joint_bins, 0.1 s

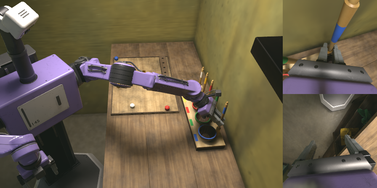R joints 158 40 38 133 -30 -76 81, 355 -161 182, 0 0 -100, 0 100 0, 94. L joints 118 -2 -53 85 126 -42 105, 635 582 147, 71 29 -64, 38 -93 0, 20. Torso joints 694. Base. Camera 930 -194 1058, -52 49 -70, 68 73 0

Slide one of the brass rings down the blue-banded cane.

128 128 128 128 128 128 128 255 126 129 129 127 131 128 126 0 128 128 128 128
